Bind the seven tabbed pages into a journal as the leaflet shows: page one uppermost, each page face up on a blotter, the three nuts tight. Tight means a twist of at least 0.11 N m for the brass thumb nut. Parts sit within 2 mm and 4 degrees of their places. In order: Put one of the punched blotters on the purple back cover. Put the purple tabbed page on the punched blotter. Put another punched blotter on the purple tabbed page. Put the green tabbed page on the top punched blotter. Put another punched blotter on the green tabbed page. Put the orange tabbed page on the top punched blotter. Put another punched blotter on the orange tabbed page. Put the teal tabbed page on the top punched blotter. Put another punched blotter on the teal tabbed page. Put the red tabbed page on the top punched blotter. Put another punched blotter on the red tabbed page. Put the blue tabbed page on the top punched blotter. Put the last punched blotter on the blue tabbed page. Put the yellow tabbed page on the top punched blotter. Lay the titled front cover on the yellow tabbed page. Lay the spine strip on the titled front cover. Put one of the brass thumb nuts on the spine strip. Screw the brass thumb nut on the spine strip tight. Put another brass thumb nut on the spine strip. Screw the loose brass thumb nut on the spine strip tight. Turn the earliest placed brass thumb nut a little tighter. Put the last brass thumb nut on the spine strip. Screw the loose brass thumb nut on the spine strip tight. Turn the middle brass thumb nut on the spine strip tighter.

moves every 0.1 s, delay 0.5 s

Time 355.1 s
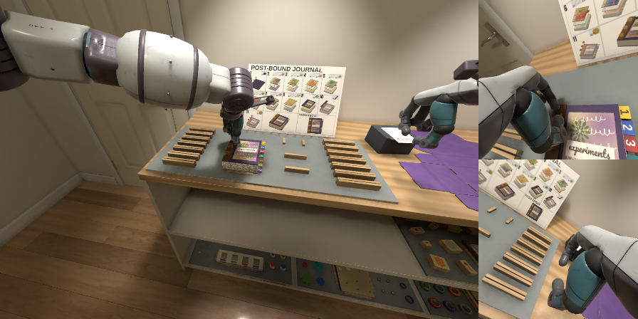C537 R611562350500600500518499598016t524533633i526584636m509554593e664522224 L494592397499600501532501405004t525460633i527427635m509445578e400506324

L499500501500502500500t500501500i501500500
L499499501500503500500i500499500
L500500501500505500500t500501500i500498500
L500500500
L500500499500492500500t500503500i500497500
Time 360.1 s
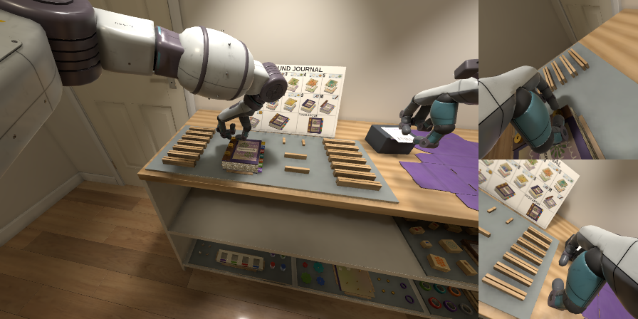C537 R611562350500600500518500598016t524533633i526584636m509554593e664522224 L494591395499600500597501477004t526460633i527427635m509444578e428505331

L499501501500504500500
L499500501500507500500
L499500501500510500500
L499500501500511500500
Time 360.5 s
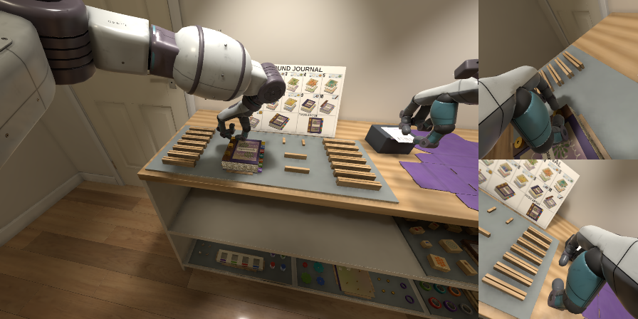C537 R611562350500600500518500598016t524533633i526584636m509554593e664522224 L494591395499600500595501469004t526460633i527427635m509444578e426505331

L499500501500511500500e492495497
L499500501500509500500
L499500500500506499500
L499500500500504499500
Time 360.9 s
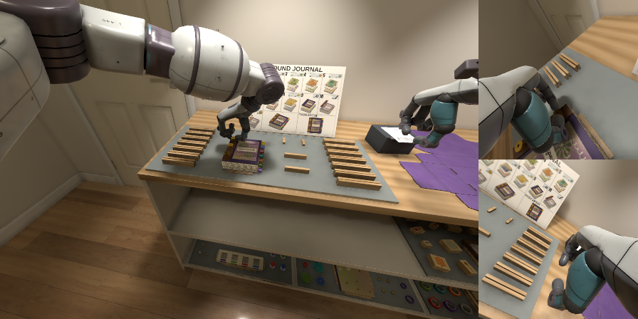C537 R611562350500600500518500598016t524533633i526584636m509554593e664522224 L493591395499600500592501461004t526460633i527427635m509444578e424504330

L499500501500504500500
L499500500500504500500
L499500500500504500500
L499500501500504500500
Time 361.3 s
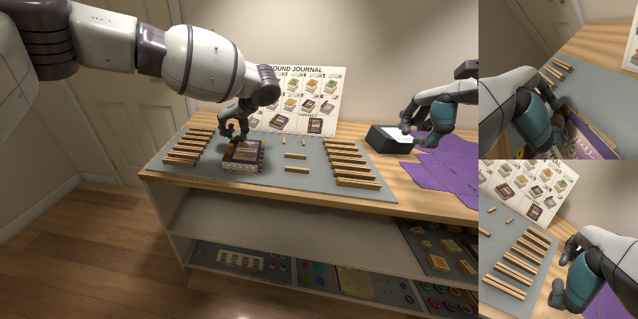C537 R611562350500600500518499598016t524533633i526584636m509554593e664522224 L493592396499600500586501448004t527460633i527427635m509444578e421503329

L500500501500504500500
L500500500501504500500
L499500500501504500500t497487494
L499500501500504500500
